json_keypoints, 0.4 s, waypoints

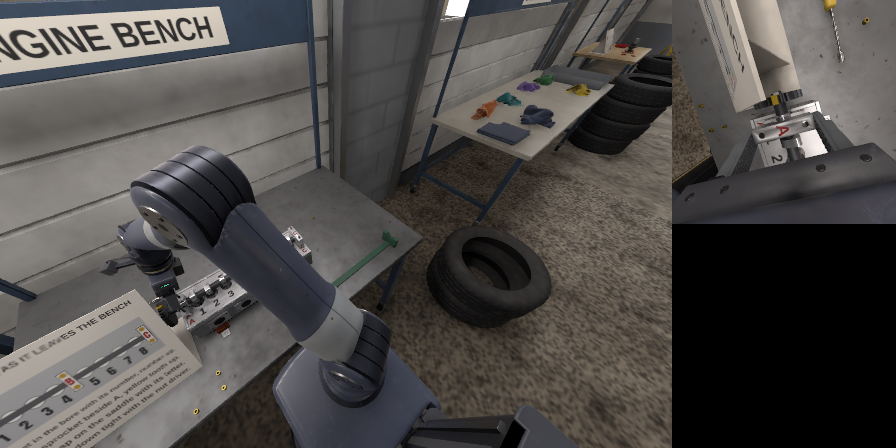R 500 275 190, 0 25 -97, 100 -1 0, 75. Base. Head -40 48. Camera 1 103 778, 51 -43 -74, -65 -76 0
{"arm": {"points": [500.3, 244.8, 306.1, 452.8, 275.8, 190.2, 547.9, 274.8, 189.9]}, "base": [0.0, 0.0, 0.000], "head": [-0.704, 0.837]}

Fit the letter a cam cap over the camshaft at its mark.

{"arm": {"points": [496.6, 242.5, 303.7, 453.9, 273.5, 187.7, 539.4, 272.5, 187.5]}, "head": [-0.701, 0.837]}
